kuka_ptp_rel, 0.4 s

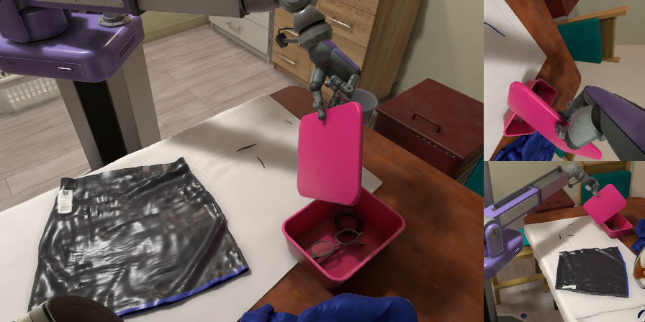R joints -79 95 217 -27 -58 -42, 305 768 269, 78 -6 -63, -22 91 -35, 0, tips 15 38 122, 23 52 120, 7 52 122, -8 29 65, -16 31 56. Torso joints 651. Camera 896 706 695, -71 -13 -69, -18 98 0

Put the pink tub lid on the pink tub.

PTP_REL {A1 0.04, A2 -3.73, A3 -19.9, A4 -3.96, A5 6.48, A6 -29.31}
